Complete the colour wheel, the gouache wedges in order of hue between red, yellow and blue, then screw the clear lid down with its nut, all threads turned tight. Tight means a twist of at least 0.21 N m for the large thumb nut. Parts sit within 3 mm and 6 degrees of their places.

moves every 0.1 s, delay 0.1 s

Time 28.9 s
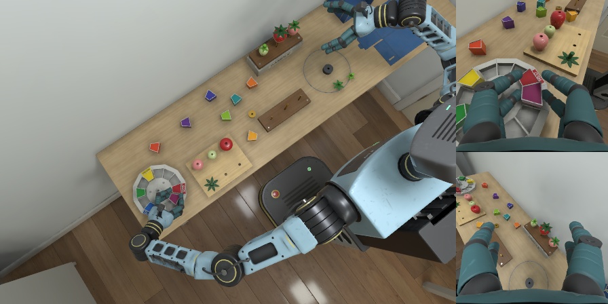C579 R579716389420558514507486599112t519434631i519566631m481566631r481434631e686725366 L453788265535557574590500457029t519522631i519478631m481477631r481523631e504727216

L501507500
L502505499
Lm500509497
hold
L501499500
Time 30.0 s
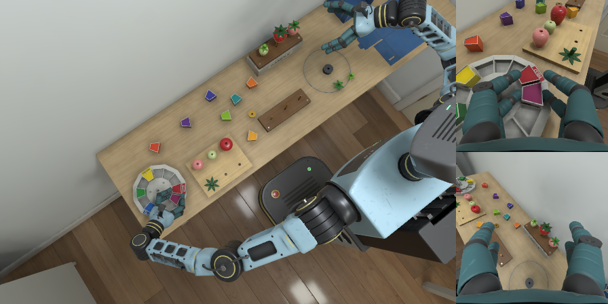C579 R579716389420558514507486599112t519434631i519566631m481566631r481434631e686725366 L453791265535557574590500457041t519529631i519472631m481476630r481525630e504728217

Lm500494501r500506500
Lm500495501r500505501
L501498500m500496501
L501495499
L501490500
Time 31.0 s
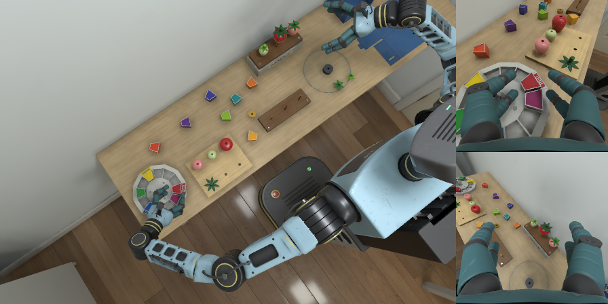C579 R579716389420558514507486599112t519434631i519566631m481566631r481434631e686725366 L453783268533558575592500460048t519532631i519468631m481468631r481532631e505724211

L502489568501479500500
L504493573501477500500e503500497
L507496574501475500500e497498502
L510498574501474501500
L512498572501474501500
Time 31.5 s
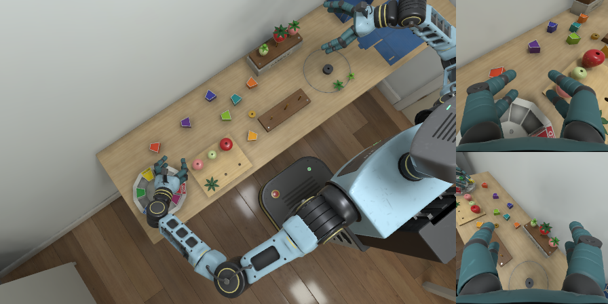C579 R580716389420558514507486599112t519434631i519566631m481566631r481434631e686725366 L454779301506558581600499494048t519532631i519468631m481468631r481532631e505722209

L513497561501477501500
L513497548501481501500
L513497540501484501500
L515497540502486501500e500522520
L519497547502483501500e516554526
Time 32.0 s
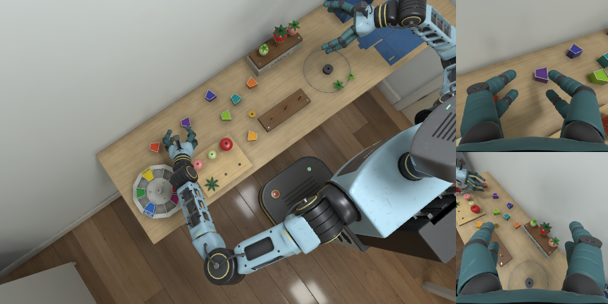C579 R580716389420558514507486599112t519434631i519566631m481566631r481434631e686725366 L459780325480559579597500524048t519532631i519468631m481468631r481532631e500720217

L520498552501479501500e530573538
L523498556501473501500e541579555
L528498560500470501500e549572571
L536500562500469501500e555558582
L542502561500469501500e556540587
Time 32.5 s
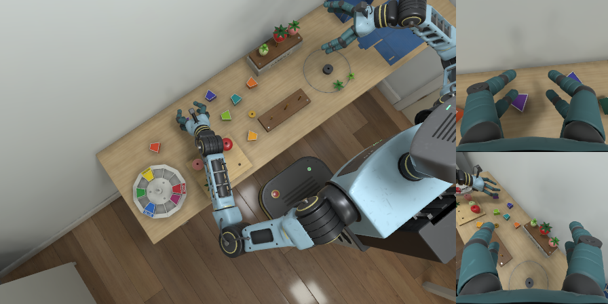C579 R580716389420559514507486599112t519434631i519566631m481566631r481434631e686725366 L470780349455558568584500555048t519532631i519468631m481468631r481532631e517751241

L541508551501474501500
L534515537501481501500
L522515521500489501500
L511510509
L504503502500498500500
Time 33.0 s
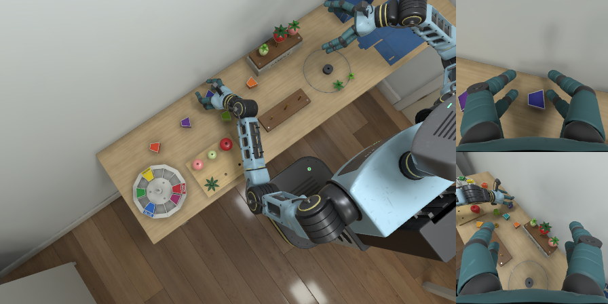C579 R580716389420558514507486599112t519434631i519566631m481566631r481434631e687725366 L483785366436557551563501578048t519532631i519468631m481468631r481532631e533757263

hold
L500500499
hold
L500505499
L500513499500500499500
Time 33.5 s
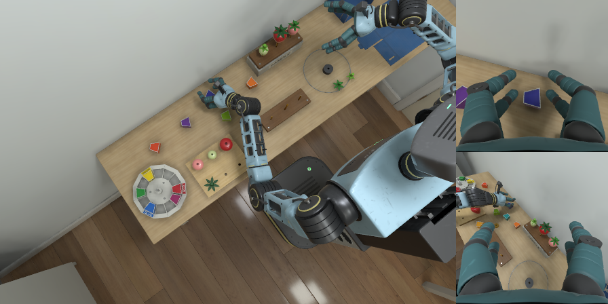C579 R580716389420558514507486599112t519434631i519566631m481566631r481434631e687725366 L484786367435557551562500579048t519532631i519468631m481468631r481532631e533757263

L500518499
L500520499
L500515499
hold
hold
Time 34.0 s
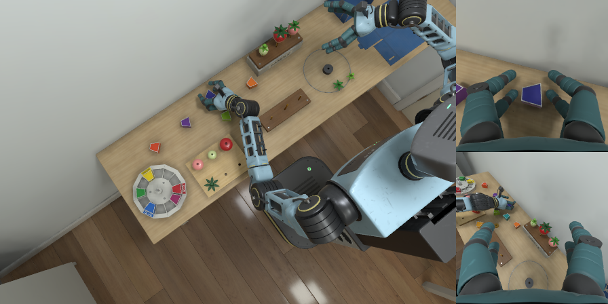C579 R580716389420558514507486599112t519434631i519566631m481566631r481434631e687725366 L484792367436558550562500579048t519532631i519468631m481468631r481532631e534757264

hold
hold
hold
L500499498
L499499498
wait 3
Lt500495500i500505500m500505500r500495500
hold
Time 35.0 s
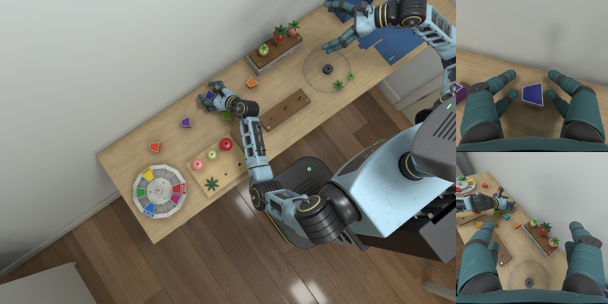C579 R580716389420558514507486599112t519434631i519566631m481566631r481434631e687725366 L484793367436558550562500579048t519532631i519468631m481468631r481532631e534757264

Li500505500m500505500r500495500
Lt500495500i500505500m500505500r500495500
Lt500495500i500505500m500505500r500495500
Lt500498500i500502500m500502500r500497500
Lt500491498i500515496m500515496r500485496
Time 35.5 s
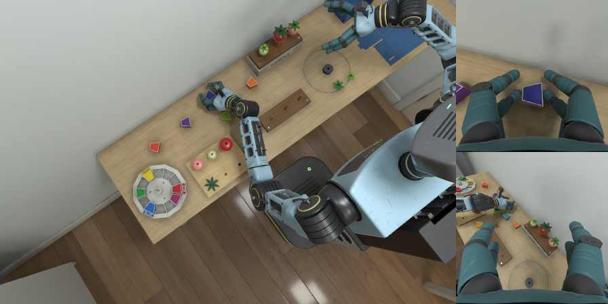C579 R580716389420558514507486599112t519434631i519566631m481566631r481434631e687725366 L484793367436558550562500579033t519524631i519475631m481475631r481525631e534757264

Lt500482494i500528489m500528489r500472489
Lt500479492i500532486m500533485r500467485
Lt500505502i500492503m500500501r500500501
L500498499
L500493498m500499500
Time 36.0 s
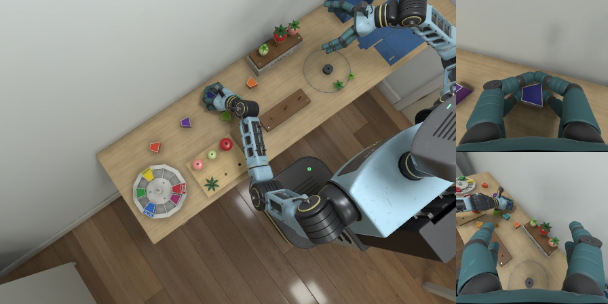C579 R580716389420558514507486599112t519434631i519566631m481566631r481434631e687725366 L484793367436558550562500579004t519513628i519493626m481477631r481523631e534757264

L500485498r500499500e495498500
L500474498m500501499r500498499e493498500
L500464499t500501500m500502499e492497501
L500457499i500499500r500497499e493496503
L500458500m500503500e494496505
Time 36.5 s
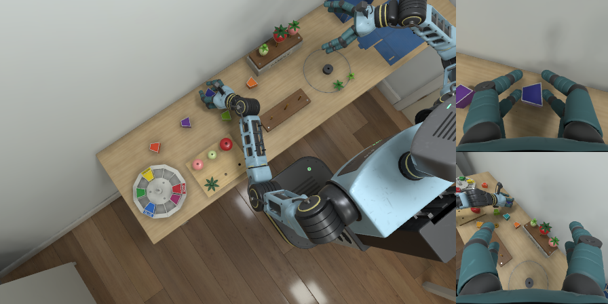C579 R580716389420558514507486599112t519434631i519566631m481566631r481434631e687725366 L484783366436558551562500579028t519522631i519478631m481476631r481524631e532756263

L500472499r500497499e496497505
L500487499
hold
Lm500504499r500497499
hold
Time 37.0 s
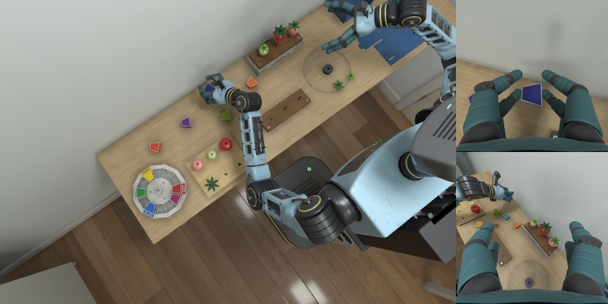C579 R580716389420558514507486599112t519434631i519566631m481566631r481434631e686725366 L483774366436558550562500579029t519523631i519477631m481476632r481523631e531756264

Lt500490500i500510500
hold
hold
Lr500496499
hold
hold
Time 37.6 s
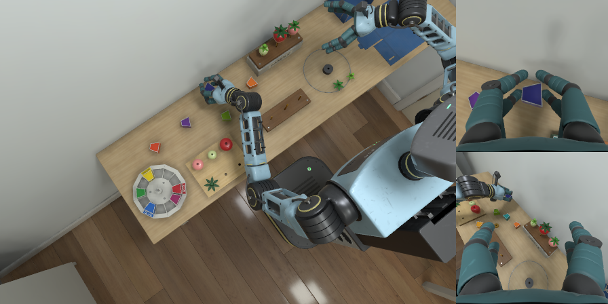C579 R580716389420558514507486599112t519434631i519566631m481566631r481434631e687725366 L484774366436558550562500579009t519513631i519487631m481476631r481523631e531756264

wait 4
B500501500
B500506500
B500515500
B500526500
B500535500
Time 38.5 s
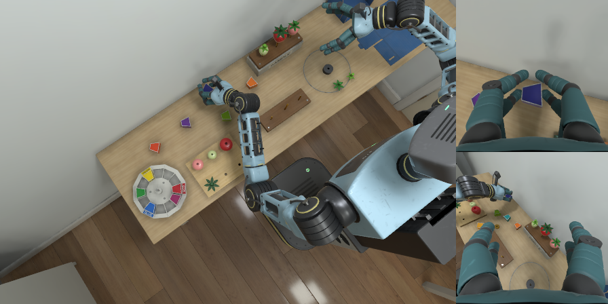C579 R576716386420558514507486599112t519434631i519566631m481566631r481434631e681725363 L479774363436558550562500579009t519513631i519487631m481476631r481523631e526756260

B500543500
B500550500
B500556500
B500560500
B500564499
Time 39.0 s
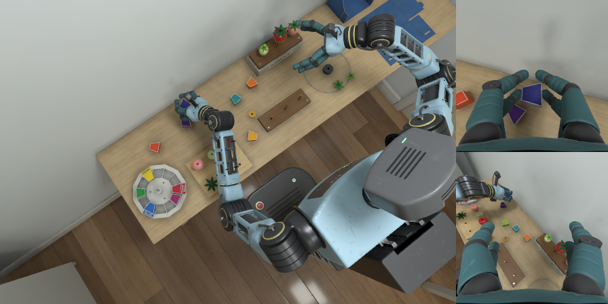C579 R552716369420558514507486599112t519434631i519566631m481566631r481434631e658725346 L455774347436558550562500579009t519513631i519487631m481476631r481523631e503756244

B500567499
B499568500
B499567500
B500565500
B500561500
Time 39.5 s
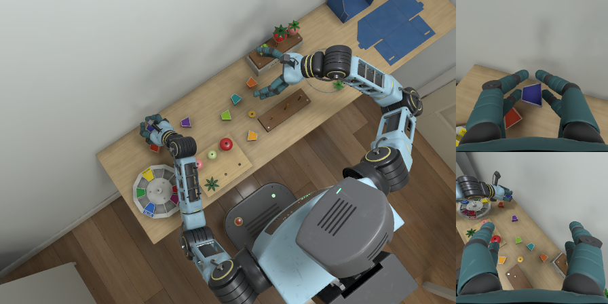C579 R521716347420558514507486599112t519434631i519566631m481566631r481434631e628725324 L425774325436558551562500578009t519513631i519487631m481476631r481523631e473756223

B500557500
B500551500
B500544500
B500536500
B500528500
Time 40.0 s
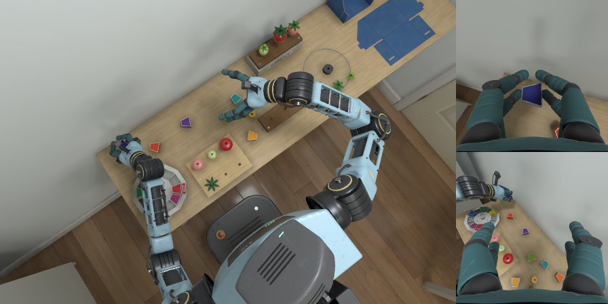C579 R499716332420559514507485599112t519434631i519566631m481566631r481434631e606725309 L403774309436558551562500578009t519513631i519487631m481476631r481523631e451756207

B500518500
B500508500
hold
hold
hold
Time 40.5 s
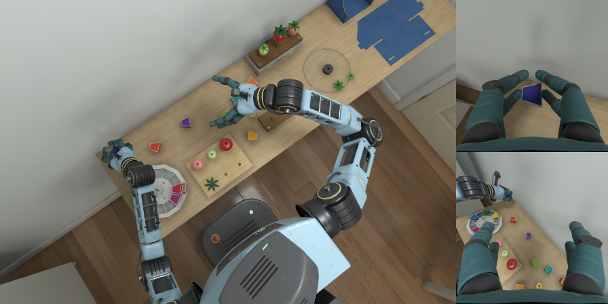C579 R496716329420558514507486599112t519434631i519566631m481566631r481434631e603725306 L400774307436558551562500578009t519513631i519487631m481476631r481523631e447756205

hold
hold
L503496492500508500500
L509493486500517500500
L514493479500525500500
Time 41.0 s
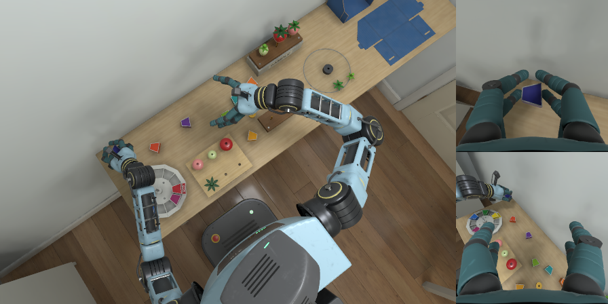C579 R496716329420558514507486599112t519434631i519566631m481566631r481434631e603725306 L400773306439558554566500575009t519513631i519487631m481476631r481523631e446756203

L516494475500531500500e473492446
L518495473500534500500e466483442
L519496472500536499500
L520498472500536499500
L520498473500536499500
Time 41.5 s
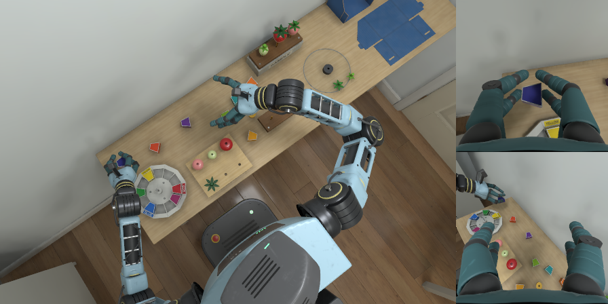C579 R496716329420558514507486599112t519434631i519566631m481566631r481434631e603725306 L409771295474558577595500532009t519513631i519487631m481476631r481523631e431749176

L520499473500536499500
L519499472500536499500
L517499471500536499500
L516498471500535499500
L517498472501536499500
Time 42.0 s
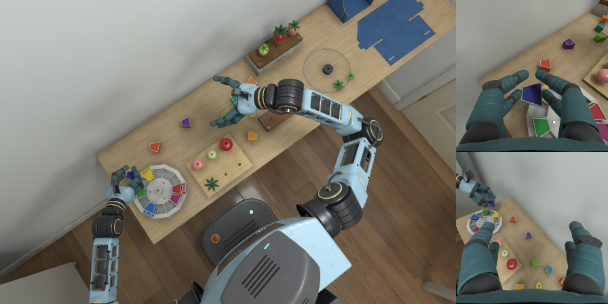C579 R496716329420558514507486599112t519434631i519566631m481566631r481434631e603725306 L418772283518559579598500478009t519513631i519487631m481476631r481523631e418729164

L519498473501536499500
L520498473501536499500
L520499473501536499500
L520500473501537499500
L520502473500537499500
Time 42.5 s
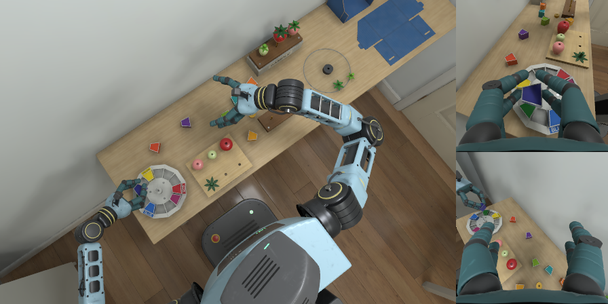C579 R496716329420558514507486599112t519434631i519566631m481566631r481434631e602725306 L427772270556558559573500431009t519513631i519487631m481476631r481523631e417729164

L520503473500537499500
L520505473500536500500
L520509472500536500500
L519514474499534500500
L516522479499528500500
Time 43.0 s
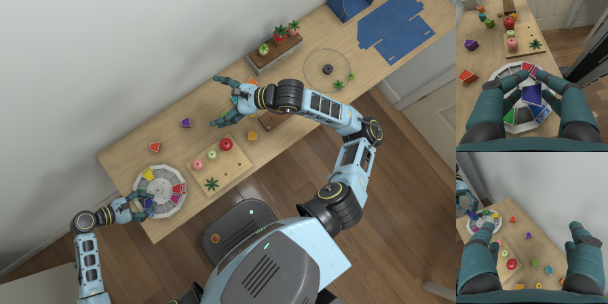C579 R496716329420558514507486599112t519434631i519566631m481566631r481434631e602725306 L436775258578558522527500404009t519513631i519487631m481476631r481523631e417733173

L511527485499520500500
L506521491499511500500
L503510495500505500500
hold
L501500499
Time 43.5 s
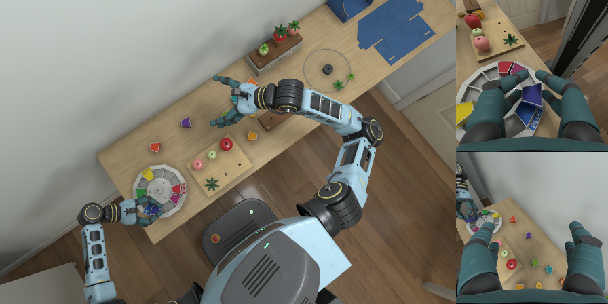C579 R496716329420558514507486599112t519434631i519566631m481566631r481434631e603725306 L439783253581558508509500400009t519513631i519487631m481476631r481523631e418736178

hold
L501500500
L504503501500499501500
L507507503501499502500
L507511503501499502500
L505512501
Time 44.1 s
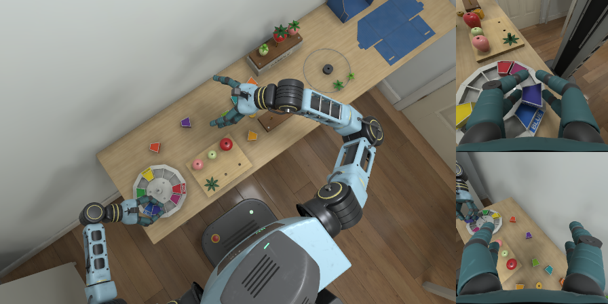C579 R496716329420558514507486599112t519434631i519566631m481566631r481434631e603725306 L440784254581559508510500401009t519513631i519487631m481476631r481523631e419737178

L503512500
L501511500
L501510499500500501500
L500508499
L501505499
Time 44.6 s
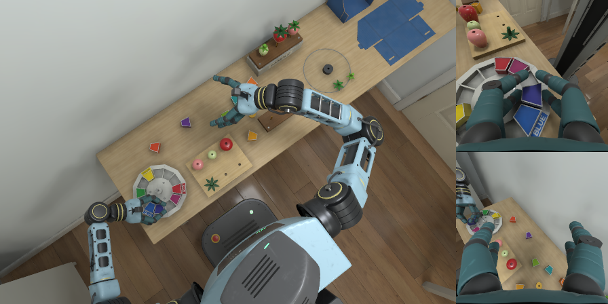C579 R496716329420558514507486599112t519434631i519566631m481566631r481434631e603725306 L441789255580559509510501401009t519513631i519487631m481476631r481523631e420738179

hold
hold
hold
hold
hold
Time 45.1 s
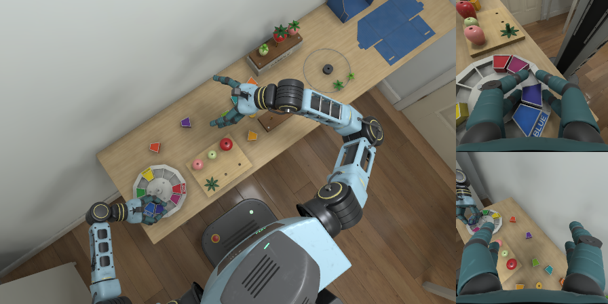C579 R496716329420558514507486599112t519434631i519566631m481566631r481434631e603725306 L441791255580560509510501401009t519513631i519487631m481476631r481523631e420738179

hold
hold
L501500500
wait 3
Lm500502500r500498500
Lm500499500r500499500
Lt500502500i500498500m500498500r500502500
Lt500505500i500495500m500496500r500504500
Lt500514500i500485500m500490500r500511500
Lt500518500i500482500m500488500r500515500
Lm500493500r500509500
Lm500499500r500501500
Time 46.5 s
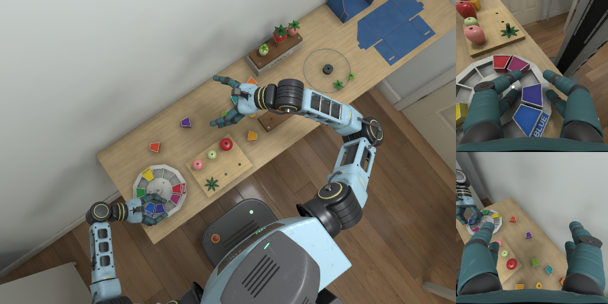C579 R496716329420558514507486599112t519434631i519566631m481566631r481434631e603725306 L441791255580560509510501401042t519529631i519472632m481466632r481536631e420738179

Lr500496500
hold
hold
hold
L500497499
L501492499
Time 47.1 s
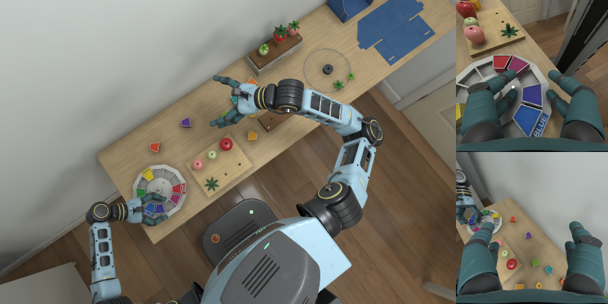C579 R496716329420558514507486599112t519434631i519566631m481566631r481434631e603725306 L441790255580560509510501401048t519532631i519468631m481467632r481532631e420738179

L501484500
L501475501500499500500
L503470512500492500500
L508469530500481499500
L513474547501472499500
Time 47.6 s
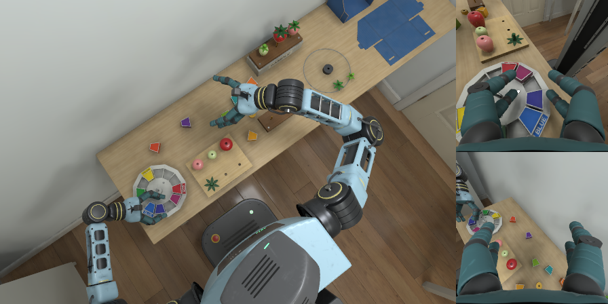C579 R496716329420558514507486599112t519434631i519566631m481566631r481434631e603725306 L442782258579560513516501401048t519532631i519468631m481467632r481532631e419736178

L515482558501466499500
L516490563501463499500
L516495564501462499500
L516497564501461499500
L516498564502461500500
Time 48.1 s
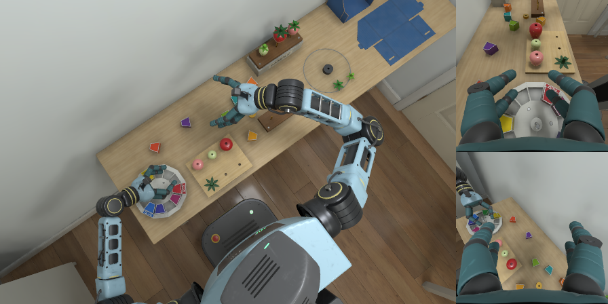C579 R496716329420558514507486599112t519434631i519566631m481566631r481434631e602725306 L449776287560560553567500426048t519532631i519468631m481467632r481532631e422741181

L517498564502461500500
L517498564502462500500
L518498565503462500500
L517499565503461500500
L516502565502460500500
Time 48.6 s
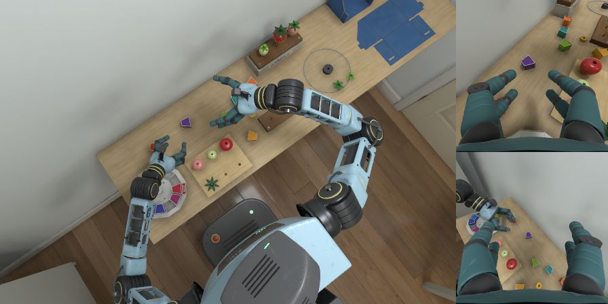C579 R496716329420559514507486599112t519434631i519566631m481566631r481434631e602725306 L455776316522559578596500473048t519532631i519468631m481467632r481532631e435751198

L516506564502460501500
L515513555502465501500
L513524539501474501500
L509525522501484501500
L505517509e516497513
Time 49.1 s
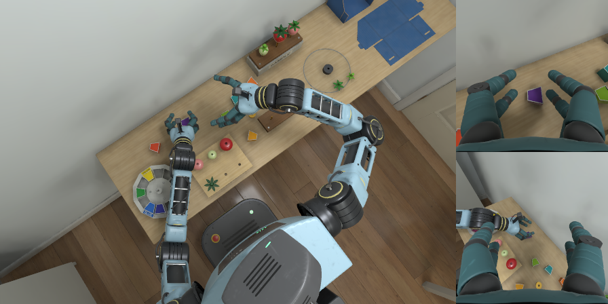C579 R496716330420558514507486599112t519434631i519566631m481566631r481434631e602725306 L460783339485558580598500519048t519532631i519468631m481467632r481532631e462755218

hold
hold
hold
hold
L501507499
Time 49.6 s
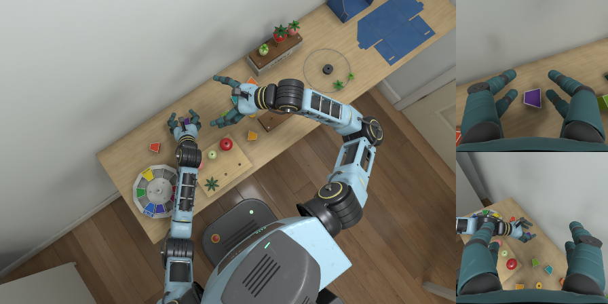C579 R496716329420558514507486599112t519434631i519566631m481566631r481434631e602725306 L461785339483557580598500521048t519532631i519468631m481467632r481532631e463755219

L502514498500501500500
L501519498
L501518498
L500512498
hold
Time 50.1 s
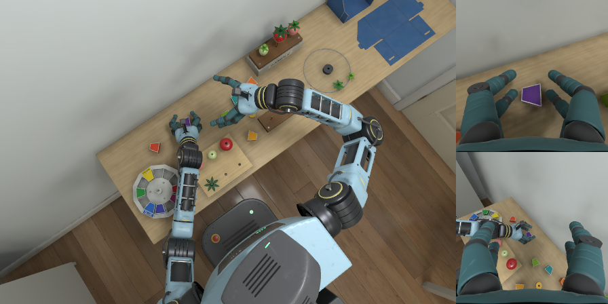C579 R496716329420558514507486599112t519434631i519566631m481566631r481434631e602725306 L461792339483557580598500520048t519532631i519468631m481467632r481532631e464755219

hold
L500500499
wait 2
Lt500495500i500505500m500506500r500495500
hold
Lt500495500i500505500r500495500
